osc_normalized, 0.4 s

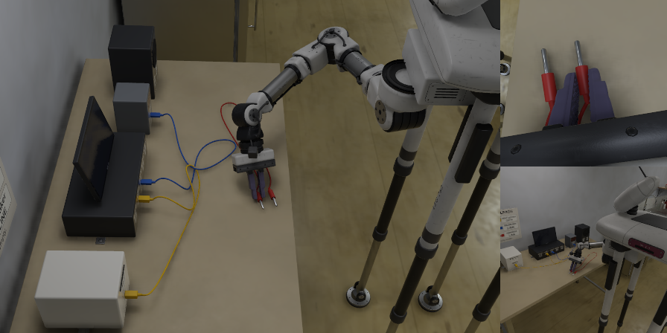R 583 33 16, -17 58 -80, 96 27 0, 12. Base. Camera 689 1177 1304, -5 -70 -72, -100 2 4

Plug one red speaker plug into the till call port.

[0.091, -0.047, 0.171, 0.019, 0.000, -0.196, 1.00, 0.000, 0.000, 0.000]
